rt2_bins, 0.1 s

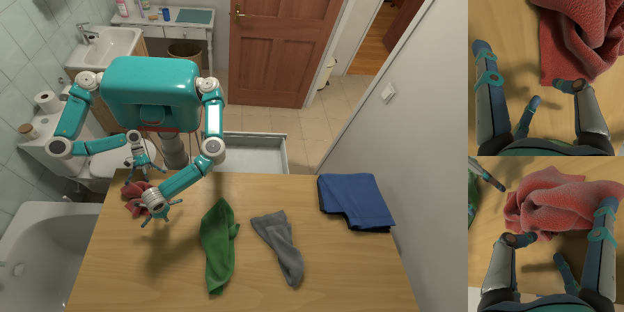R 354 -28 876, 66 25 -70, -58 -41 -70, 40, tips 0 -27 123, 92 0 112, 0 26 123, -92 0 112. L 529 88 884, -11 -9 -99, -75 -64 14, 30, tips 0 22 123, 93 0 111, 0 -22 123, -96 0 108. Base. Camera 883 376 1881, -57 2 -82, -3 100 4

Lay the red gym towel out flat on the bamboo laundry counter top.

0 128 128 128 128 128 128 175 128 128 128 128 128 128 128 128 128 128 128 128 128 128 125 128 128 128 194 128 128 128 128 128 128 128 128 128 128 128 128 128 128 128
